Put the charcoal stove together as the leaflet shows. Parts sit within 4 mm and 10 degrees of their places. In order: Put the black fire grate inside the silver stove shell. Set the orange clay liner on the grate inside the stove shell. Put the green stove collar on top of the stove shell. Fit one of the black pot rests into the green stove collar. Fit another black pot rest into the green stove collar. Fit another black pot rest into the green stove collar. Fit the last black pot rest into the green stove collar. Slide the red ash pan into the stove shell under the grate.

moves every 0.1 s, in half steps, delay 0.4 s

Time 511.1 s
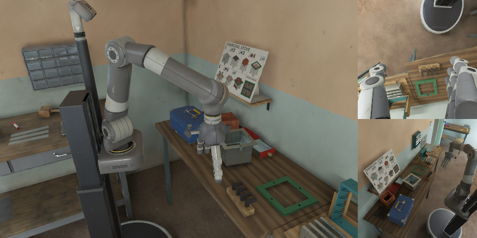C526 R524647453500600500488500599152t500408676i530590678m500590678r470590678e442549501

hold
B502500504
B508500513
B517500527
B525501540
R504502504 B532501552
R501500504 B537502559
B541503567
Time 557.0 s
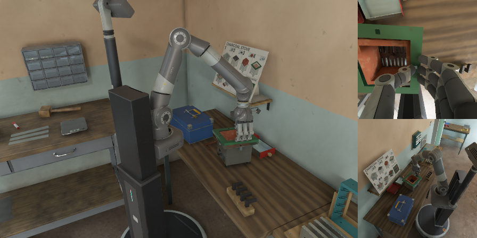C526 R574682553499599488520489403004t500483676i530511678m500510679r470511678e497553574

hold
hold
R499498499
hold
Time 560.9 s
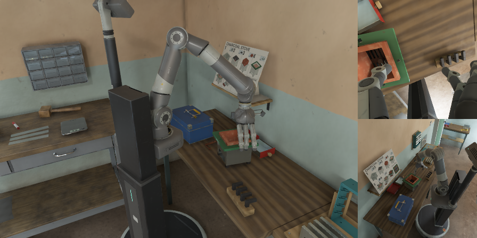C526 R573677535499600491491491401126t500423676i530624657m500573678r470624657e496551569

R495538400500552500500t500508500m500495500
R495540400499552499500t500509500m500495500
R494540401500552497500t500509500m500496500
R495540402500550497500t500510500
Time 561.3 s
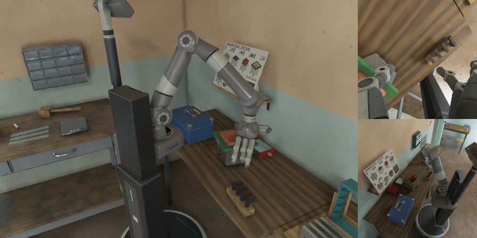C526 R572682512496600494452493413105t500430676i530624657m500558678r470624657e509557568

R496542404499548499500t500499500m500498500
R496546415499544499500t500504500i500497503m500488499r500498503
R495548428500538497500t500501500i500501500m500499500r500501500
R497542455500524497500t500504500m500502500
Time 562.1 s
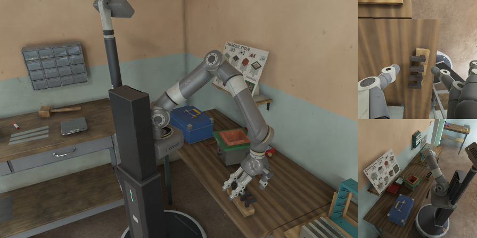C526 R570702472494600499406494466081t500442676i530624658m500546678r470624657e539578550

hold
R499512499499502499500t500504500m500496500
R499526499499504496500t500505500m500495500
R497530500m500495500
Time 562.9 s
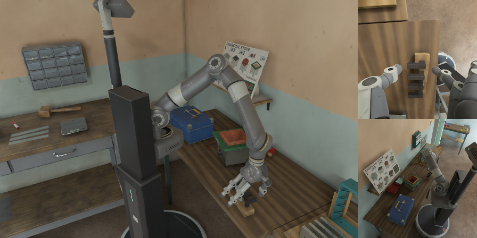C526 R570709471496600498405496470075t500449676i530625657m500547678r470625657e542582547

R499504501t500508498i500497502m500489498r500497503
Rt500517496i500494505m500475493r500493506
R500500500t500527492i500493506m500461486r500493506
Rt500526492i500492506m500463486r500492506
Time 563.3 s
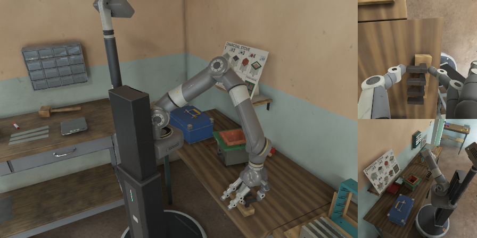C526 R570714471496600498405496470053t500459676i530625657m500536678r470625657e544585546

Rt500525493i500492506m500465487r500492506
Rt500522494i500492506m500468489r500492506
R500496500t500521495i500492505m500470490r500492505
R500486500t500519495i500492505m500471491r500492505
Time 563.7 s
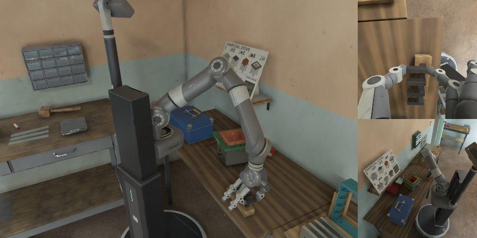C526 R570714471496600498405496470048t500462675i530619661m500533677r470619662e544585546

R500474500i500492505m500472491r500492505
R500462500t500518496i500492505m500473492r500492505
R501452501500496500500i500492505r500492504
R511440511500478500500t500517496i500493503m500474492
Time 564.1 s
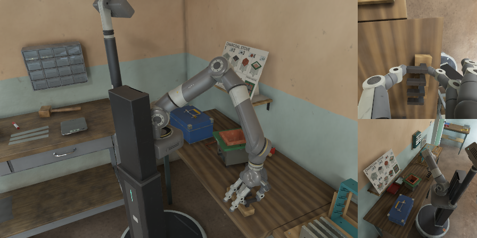C526 R570713471496600498405496470048t500462675i530609669m500533677r470609669e544585546

R520430522500460500500r500496502
R526432537500442500500t500516496i500497501m500475492r500496502
R529442551500430500500i500497501m500475493
R525452566500426500500i500498501m500476493
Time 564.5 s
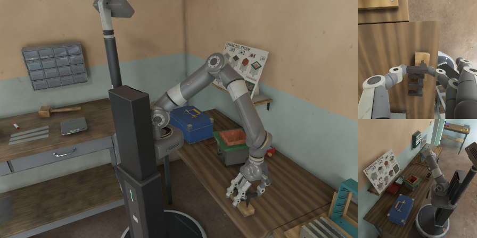C526 R570704471497600498406496467048t500462675i530600674m500534678r470600674e541581548

R522458580501426499500
R516462589503426500500
R515464596501426501500
R515466602501428501500
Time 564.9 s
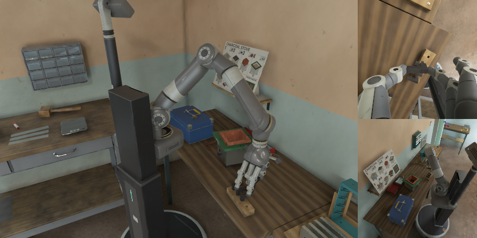C526 R576690480499600496431496428048t500462675i530596676m500534678r470595676e531570552

R514468603501428501500
R514470600501426501500
R515472599501426501500
R515472599503426500500
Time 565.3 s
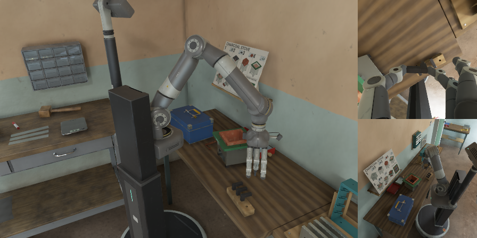C526 R580682501501600496482497402048t500462675i530595676m500534678r470595676e518560557

R515472599503428503500
R515472599503428503500
R518474602501428501500
R516478600501428501500
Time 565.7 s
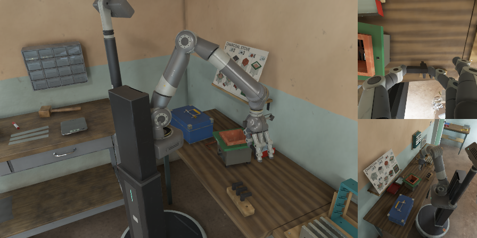C526 R583676523502600498538497408048t500462675i530595676m500534678r470595676e507554560

R514482600501426501500
R506492599501426501500
R499502598501428501500
R494514589500434503500
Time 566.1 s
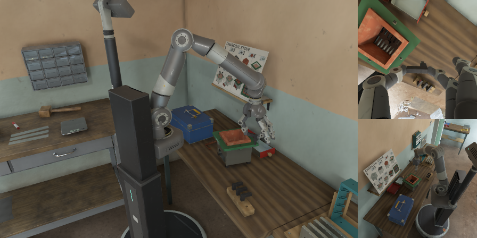C526 R587670545502600499582498442048t500462675i530595676m500534678r470595676e501552561

R492526574500444503500
R493530547500462500500
R493528524500480500500t500515497
R496518510
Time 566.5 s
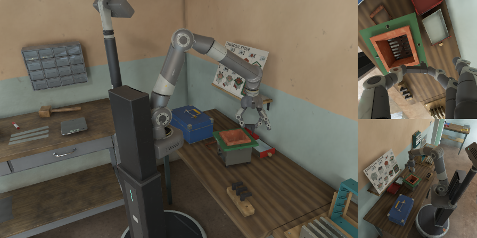C526 R588669567500600500600500495048t500462675i530595676m500534678r470595676e501552564

hold
hold
hold
R500500497501500499500t500515497m500477493
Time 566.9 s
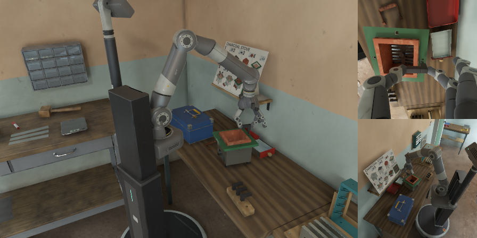C526 R586675577499600499598501520048t500462675i530595676m500534678r470595676e503554567

R500504497503500497500
R500506497t500514497
R500508497501500499500
R500510500
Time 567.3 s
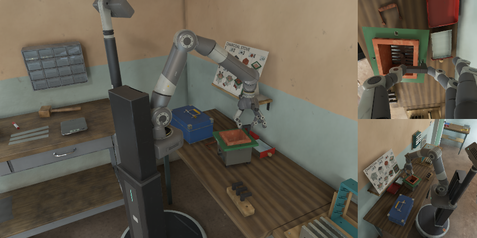C526 R586676577500600500598500520048t500462676i530595676m500534678r470595676e504554568

R499510501
R500510500m500478494
R500510500
R500500500
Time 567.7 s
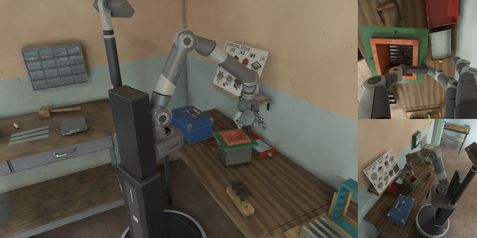C526 R587678576501600501598499520048t500462676i530595676m500534678r470595676e504554567

hold
hold
hold
hold
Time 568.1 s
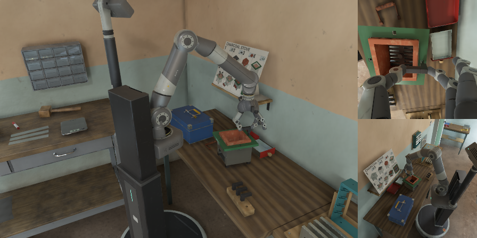C526 R586679576501600502598499520048t500462676i530595676m500533677r470595676e504554567

hold
R500496500
R499488499
R499480499
R500484500
hold
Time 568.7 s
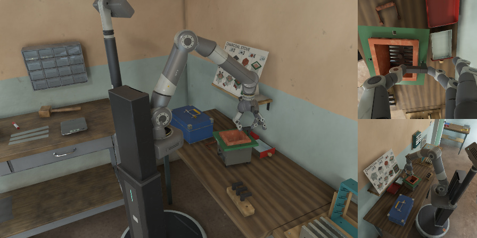C526 R586679576501600501598499520048t500462676i530595676m500534678r470595676e504554567

hold
hold
hold
R500504500
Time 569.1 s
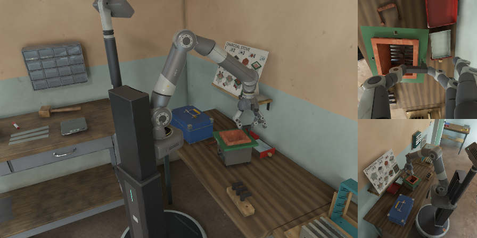C526 R586676576501600501598499520048t500462676i530595676m500534678r470595676e503553567

R500508503499500501500
R499510501
R500508500
R500508500
R500510500
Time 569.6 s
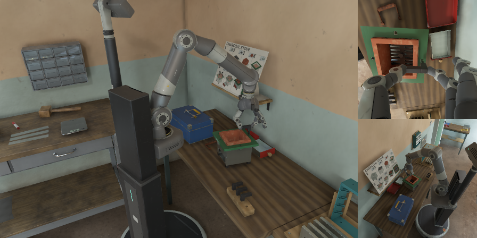C526 R586676576501600501598499520048t500462676i530595676m500534678r470595676e503554567

R500512500
R500498500
hold
hold
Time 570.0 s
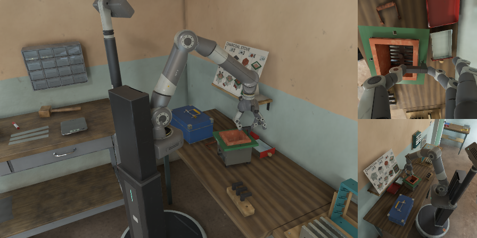C526 R586678576500600501598500520048t500462676i530595676m500534678r470595676e504554568

hold
hold
R500500500
R500496500
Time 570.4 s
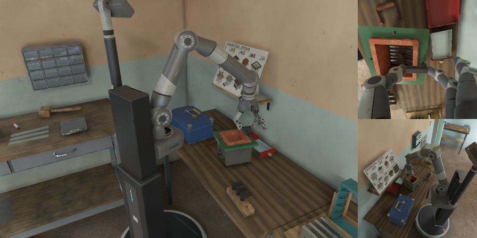C526 R587679576500600501598499520048t500462676i530595676m500533678r470595676e504554568

R500486500
R500480500
R499486499
hold
R500500500
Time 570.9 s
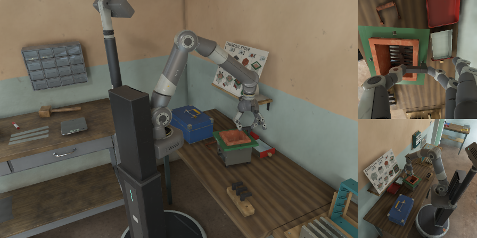C526 R586678576500600501598500520048t500462676i530595676m500534678r470595676e504554568

hold
hold
hold
R500502500
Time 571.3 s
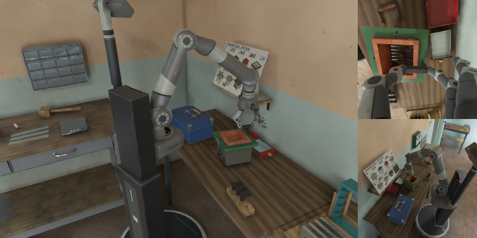C526 R586676576500600501598499520048t500462676i530595676m500534678r470595676e503554567

R500506500
R500510500
R500512500
R499510501
R499510501
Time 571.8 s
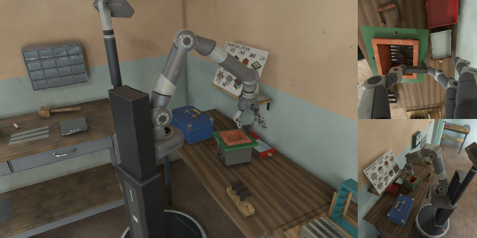C526 R586676576500600501598500520048t500462676i530595676m500534678r470595676e503554567

R500512500
R500512500
R500510500
R500510500
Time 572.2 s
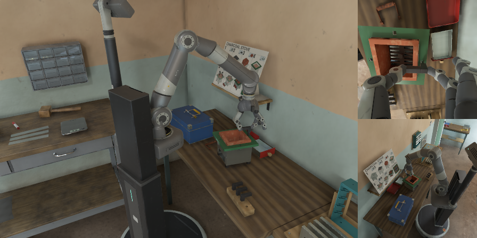C526 R586679576500600501598500520048t500462676i530595676m500534678r470595676e504554568

R500510500
R500510500
R500510500
R500506500
